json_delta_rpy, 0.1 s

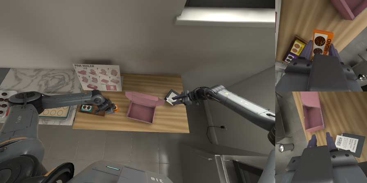R 474 -226 245, -17 65 -74, 97 -4 -26, 35. L 327 262 135, 5 -2 -100, -87 -50 -3, 56. Base. Head 12 69. Camera 215 12 974, 36 8 -93, 21 -98 0

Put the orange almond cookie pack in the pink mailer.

{"left": {"position": {"x": 4.7, "y": -28.3, "z": -0.3}, "rotation": {"roll": -0.8, "pitch": -0.6, "yaw": 5.5}, "grip": 0.58}}
